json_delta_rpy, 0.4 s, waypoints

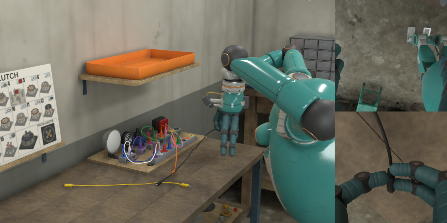R 374 -374 115, 14 10 -98, 57 -82 0, 3, tips 0 -12 130, 12 6 130, -12 10 132. L 232 370 325, 0 0 -100, 0 -100 0, 126, tips 0 75 145, 12 -74 147, -12 -74 147. Base. Camera 77 1616 752, 25 -93 -26, -97 -26 0

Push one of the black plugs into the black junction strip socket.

{"right": {"position": {"x": 62.2, "y": -36.0, "z": -1.4}, "rotation": {"roll": 15.3, "pitch": -20.8, "yaw": -12.4}, "grip": 0.00, "thumb": {"thumb_x": 0.0, "thumb_y": 22.0, "thumb_z": -17.0}, "index": {"index_x": 0.0, "index_y": -17.0, "index_z": -11.0}, "middle": {"middle_x": 0.0, "middle_y": -19.5, "middle_z": -12.5}}, "left": {"position": {"x": 0.2, "y": -0.1, "z": 0.0}, "rotation": {"roll": 0.1, "pitch": 0.0, "yaw": 0.0}}, "base": {"forward": 0.0, "left": 0.1, "turn_left": 0.0}}
